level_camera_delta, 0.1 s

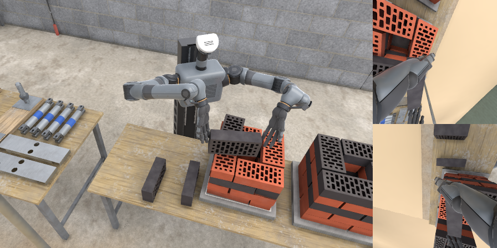R 165 873 789, 63 22 -74, -18 97 14, 29, tips 58 103 74, 33 143 97, 6 153 101, -23 152 86. L 415 868 790, -69 5 -72, -9 -100 2, 28, tips 58 -103 74, 33 -143 96, 6 -153 102, -22 -147 93. Base. Camera 1455, 3 72 69, 100 -5 0

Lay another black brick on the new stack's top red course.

R534489510501519486499t500500500i500500500m500499500r504465531 L508484495491506516499t500500500i500501501m500501500r504532525
